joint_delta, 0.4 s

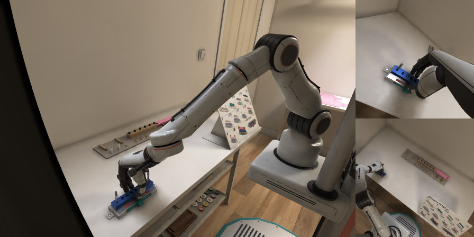R joints -63 40 92 -66 51 89, 460 542 846, 0 -2 -100, 100 -2 1, 36, tips 21 37 177, 33 95 178, 10 95 178, -14 58 93, -31 56 83. Torso joints 518. Base. Camera -16 913 1406, 57 -71 -41, -76 -64 7

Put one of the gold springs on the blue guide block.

R500469498518524457500t500500500i500500500m500500500r500499501l501499501 B500500500
